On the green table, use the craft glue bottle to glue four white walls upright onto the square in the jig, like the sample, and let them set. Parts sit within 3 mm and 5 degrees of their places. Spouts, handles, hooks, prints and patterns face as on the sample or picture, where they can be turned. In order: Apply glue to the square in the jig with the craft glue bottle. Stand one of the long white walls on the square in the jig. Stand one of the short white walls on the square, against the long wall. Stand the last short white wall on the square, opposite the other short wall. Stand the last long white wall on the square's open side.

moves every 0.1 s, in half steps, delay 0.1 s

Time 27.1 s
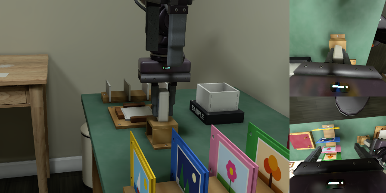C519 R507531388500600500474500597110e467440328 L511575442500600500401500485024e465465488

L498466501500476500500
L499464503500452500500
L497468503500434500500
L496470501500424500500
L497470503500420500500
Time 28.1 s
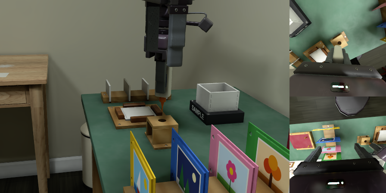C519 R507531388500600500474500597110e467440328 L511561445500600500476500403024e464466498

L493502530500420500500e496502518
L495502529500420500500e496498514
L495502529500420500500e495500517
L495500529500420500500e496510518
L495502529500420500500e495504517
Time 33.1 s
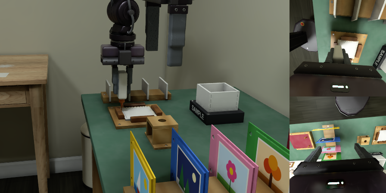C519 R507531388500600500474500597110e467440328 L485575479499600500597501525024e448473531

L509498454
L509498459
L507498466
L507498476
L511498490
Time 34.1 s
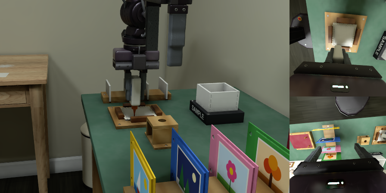C519 R507531388500600500474500597110e467441328 L496575468499600500597501525024e456473520

L543498513
L538498512
L531498510
L522496509
L510486505
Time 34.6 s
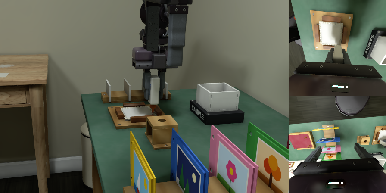C519 R507531388500600500474500597110e467441328 L507575471499600500597501525024e458474516

L502470499
L498446494
L498430484
L501438453
L502458421e523468439
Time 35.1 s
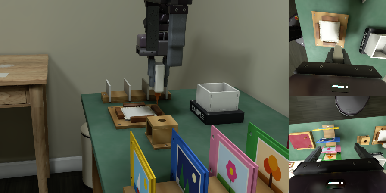C519 R507531388500600500474500597110e467441328 L509563468500600500597501525024e458468514

L505478401e530472415
L506492396e528492412
L503514416
L501530442
L502546474
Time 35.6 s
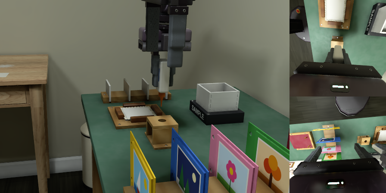C519 R507531387500600500474500597110e467440328 L511561443499600500597501524024e465467495

L498556494
L496548501
L498532501
L498524501
L496520501
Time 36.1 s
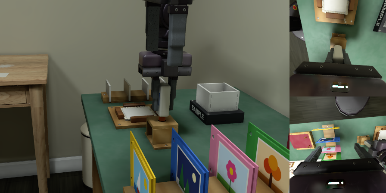C519 R507531388500600500474500597110e467440328 L511573441499600500597501525024e466474492

L496510501
hold
hold
L497500503500500500524
hold
hold
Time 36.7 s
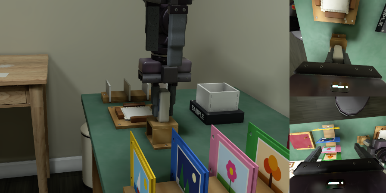C519 R507531388500600500474500597110e467440328 L511576441499600500597501525024e466475492

hold
L498498501
hold
L497490499
L496478501
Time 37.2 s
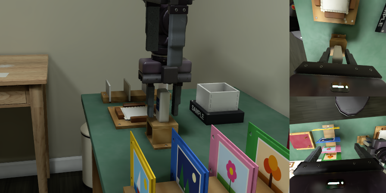C519 R507531388500600500474500597110e467440328 L511576441499600500597501525048e466475492

L497454503
L497426503
L498412507
L496414514e488442508
L499438539e484446520
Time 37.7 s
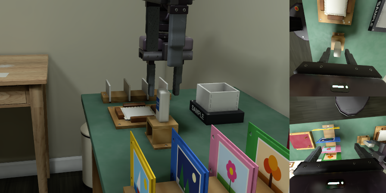C519 R507531388500600500474500597110e467440328 L511559442499600500597501525048e464463496

L502474573
L502504603
L504518621
L504526628500500500478
L504530628e472506561
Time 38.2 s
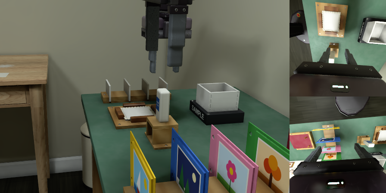C519 R507531388500600500474500597110e467440328 L512556467499600500597501525048e457461513

L502530626
L504530626
L504532628
L505532630
L504530619e483532531
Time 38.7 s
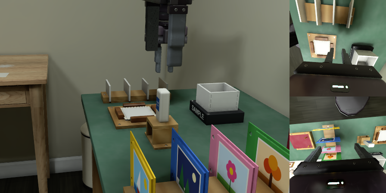C519 R507531388500600500474500597110e467440328 L514565502499600500597501525026e450464527

L502526603e492536520
L502518580e494528513
L501510551e499522504
L498504526e504516499
L499500509
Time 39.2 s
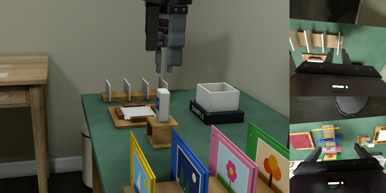C519 R507531388500600500474500597110e467440328 L515571525499600500597501525026e447471532

hold
L497500499
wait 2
L497498499
L497498497
hold
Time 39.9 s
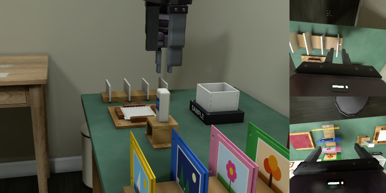C519 R507531388500600500474500597110e467440328 L515571525499600500597501525026e447471532

hold
hold
L496510499
L496524499
L496542501
L498550501
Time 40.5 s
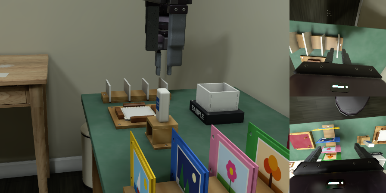C519 R507531388500600500474500597110e467440328 L515574525499600500597501525026e447473532

L498542501
L498528501
L496512499
hold
hold
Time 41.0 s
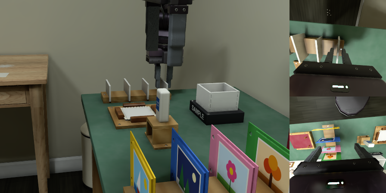C519 R507531388500600500474500597110e467440328 L515583525499600500597501525026e449478530

L497498499500500500474
hold
hold
hold
hold
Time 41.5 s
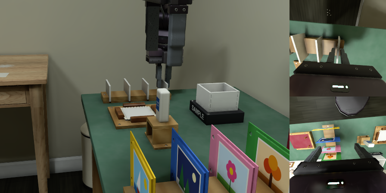C519 R507531388500600500474500597110e467440328 L515583525499600500597501525005e449478530

hold
L498496501
L498488501
L497474499
L496454499
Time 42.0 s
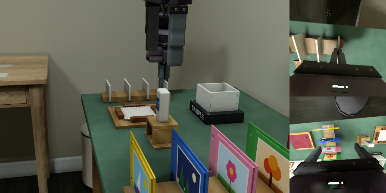C519 R507531388500600500474500597110e467440328 L515581525499600500597501525004e449477531

L496442499
L498450501
L497468499
L497484499
hold
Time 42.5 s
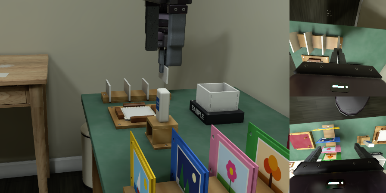C519 R507531388500600500474500597110e467440328 L515570525499600500597501525004e447471532

hold
hold
L493500486
L487500469e501494497
L480498443
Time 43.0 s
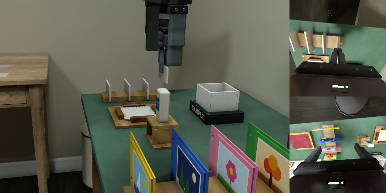C519 R507531388500600500474500597110e467440328 L514570522499600500597501525004e446471532

L474496420
L468498401
L465500394
L467504395
L474510401e527508469
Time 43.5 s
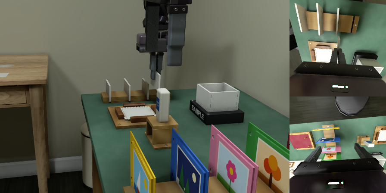C519 R507531388500600500474500597110e467440328 L506571496499600500597501525004e448471530

L487526422e532516463
L500538445e529524467
L503538467e522524471
L502530482
L500520494
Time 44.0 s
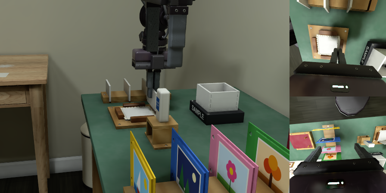C519 R507531388500600500474500597110e467441328 L506579481499600500597501525004e455476523

L497514499
L498514501
L498512501
L498508501
hold
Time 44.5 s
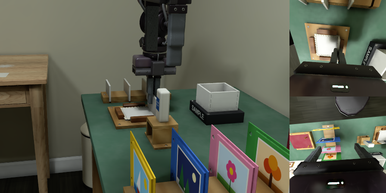C519 R506531388500600500474500597110e467441328 L506582481499600500597501525004e455477522

hold
hold
hold
L498500501
hold
hold
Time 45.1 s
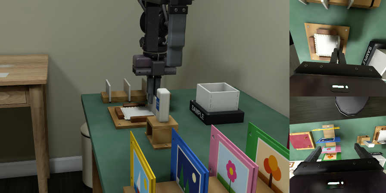C519 R507531388500600500474500597110e467441328 L506582481499600500597501525004e455477522

hold
L498498501
hold
hold
hold
L496498501500500500522
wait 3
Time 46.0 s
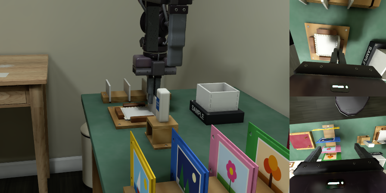C519 R507531388500600500474500597110e467441328 L506582481499600500597501525004e455477522

hold
hold
hold
L498494501
L496484501
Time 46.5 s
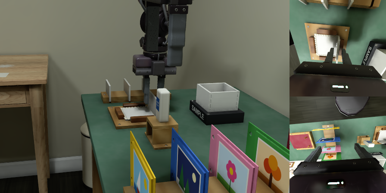C519 R507531388500600500474500597110e467441328 L506581481499600500597501525026e455477522

L496460506
L495434510
L492438532
L487464566
L485488596
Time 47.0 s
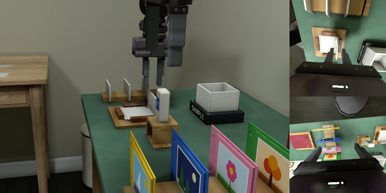C519 R507531388500600500474500597110e467441328 L505570486499600500597501525026e452471526

L483502616e455492547
L482508619e456496543
L483508610e461500535
L487506583
L491502552
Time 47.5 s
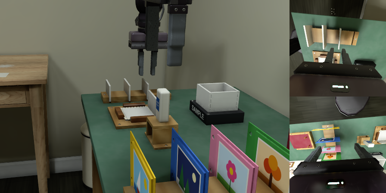C519 R507531388500600500474500597110e467441328 L501571518499600500597501525026e438470540

L494500525
L497498510
hold
hold
L497502499
L497512499
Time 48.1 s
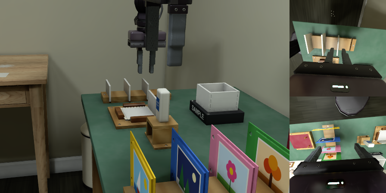C519 R507531388500600500474500597110e467441328 L500571522499600500597501525026e436470541

L497524499
L497540499499498498500
L497552499
L497544499500500500500
L497528499
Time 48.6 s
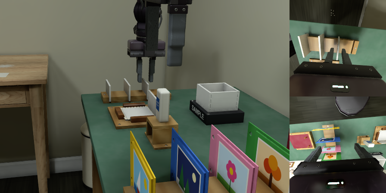C519 R507531388500600500474500597110e467441328 L500581521499600500597501525026e438476540

L497512499
hold
hold
L498498501500500500474
hold
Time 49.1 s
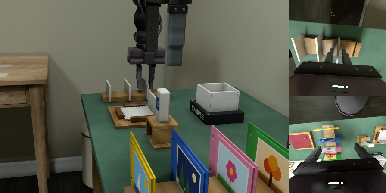C519 R507531388500600500474500597110e467441328 L500583521499600500597501525026e439476540

hold
hold
hold
hold
hold
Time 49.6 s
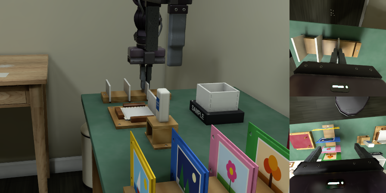C519 R507531388500600500474500597110e467441328 L500583521499600500597501525004e439476540

hold
L497496499
L497484499
L497466499
L497442499e492466503
L497426499
L498436501
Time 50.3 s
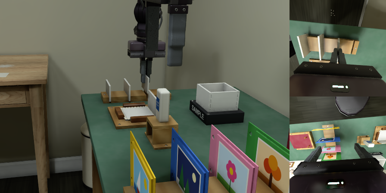C519 R507531388500600500474500597110e467441328 L500574521499600500597501525004e436470541

L497458499
L498480501
hold
hold
hold
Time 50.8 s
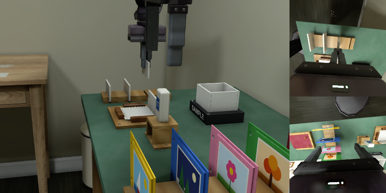C519 R507531388500600500474500597110e467441328 L500566522499600500597501525004e435468542

L493498486500510500500
L488498470500524500500
L486498454499538498500
L481498441500550500500
L479498435500556500500
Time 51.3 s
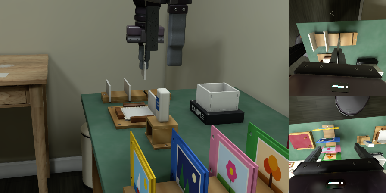C519 R507531388500600500474500597110e467441328 L498566514499600500600501503004e436467541

L479498433500556500500e521484480
L479500435500556500500
L481500435500556500500
L486504435499556498500
L490510436499554498500
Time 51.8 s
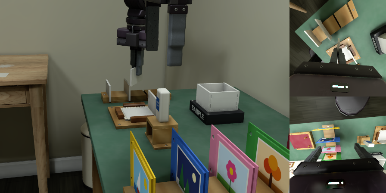C519 R507531388500600500474500597110e467441328 L493567496499600501587501451004e442463535

L496518436498554501500
L505524437500556500500
L511526441500556500500e545504446
L514528442500554500500
L513526447500550500500
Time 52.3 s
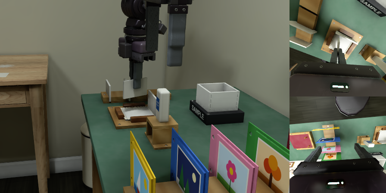C519 R507531388500600500474500597110e467441328 L495573478499600501549501413004e453465523

L509526454499544498500
L511524471497526499500
L510522486
L504520494
L500516500
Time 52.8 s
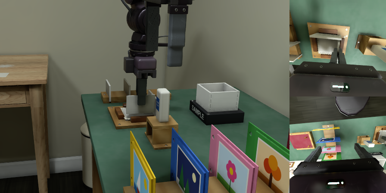C519 R507531388500600500474500597110e467441328 L498580469499600500525500403004e458469515

L499514503
L499512503502500499500
hold
hold
hold
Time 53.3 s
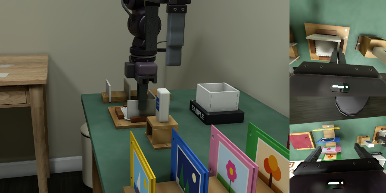C519 R506531388500600500474500597110e467441328 L498582469499600501525501403004e459470514

hold
hold
L499500503
hold
L498500501
hold
